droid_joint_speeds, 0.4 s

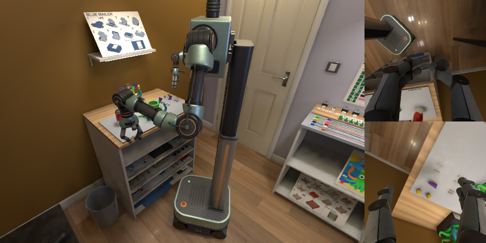R joints -14 61 92 61 -77 -88, 368 -534 1019, 0 0 -100, 0 100 0, 126, tips 0 -75 146, 12 74 147, -12 74 147. L joints -6 29 116 33 -108 -124, 371 335 1044, -3 -3 -100, 74 67 -4, 13, tips 0 16 145, 12 -15 147, -12 -15 147. Torso joints 945. Base. Camera -27 996 1625, 18 -82 -54, -98 -22 1

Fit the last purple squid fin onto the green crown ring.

[0.00, 0.00, 0.00, 0.00, 0.00, 0.00, 0.00, 0.000, 0.000, 0.000, 0.000, 0.000, 0.000, 0.000, 0.000, 0.000, 0.00, 0.00, 0.00, 0.00, 0.00, 0.00, 0.90, 0.000, 0.000, 0.000, 0.000, 0.000, 0.000, 0.000, 0.000, 0.000, 0.000, 0.000, -0.003, 0.302]
